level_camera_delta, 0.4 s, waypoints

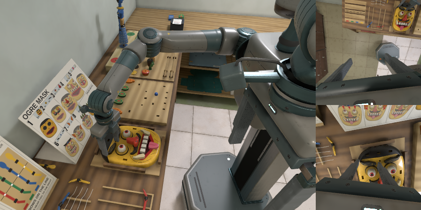R -189 752 543, 0 100 0, 45 0 89, 71. L 168 327 188, 0 100 0, -11 0 99, 128. Base. Camera 795, 1 68 73, 100 -2 0

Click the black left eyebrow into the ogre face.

R503499502 L500500500500500500500 B500500500
